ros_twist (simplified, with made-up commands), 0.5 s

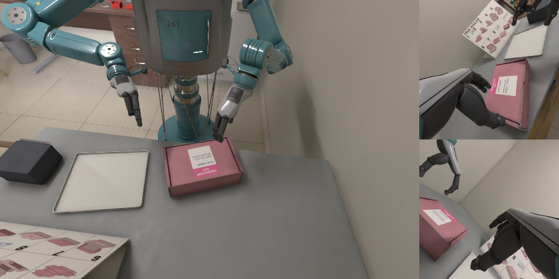R 504 -167 911, 55 16 -82, 79 23 57, 57, tips 15 -3 124, 15 96 126, 6 43 74. L 553 90 900, 1 -1 -100, -80 60 -1, 71, tips 15 -4 124, 21 -90 125, 4 -90 125. Base. Camera 942 -35 1333, -62 13 -77, 14 99 5

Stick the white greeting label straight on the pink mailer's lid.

right_twist: {linear: {x: 0.000, y: 0.000, z: 0.000}, angular: {x: 0.00, y: 0.00, z: 0.00}}
right_gripper: {position: 0.057}
right_thumb: {thumb_x: 0.000, thumb_y: 0.000, thumb_z: 0.000}
right_index: {index_x: 0.000, index_y: 0.000, index_z: 0.000}
right_middle: {middle_x: 0.000, middle_y: 0.000, middle_z: 0.000}
left_twist: {linear: {x: -0.031, y: 0.161, z: 0.038}, angular: {x: 0.01, y: 0.01, z: 0.24}}
left_gripper: {position: 0.088}
left_thumb: {thumb_x: 0.002, thumb_y: 0.005, thumb_z: 0.000}
left_index: {index_x: 0.002, index_y: -0.006, index_z: 0.000}
left_middle: {middle_x: 0.000, middle_y: -0.003, middle_z: 0.000}
cmd_vel: {linear: {x: 0.000, y: 0.000}, angular: {z: 0.000}}
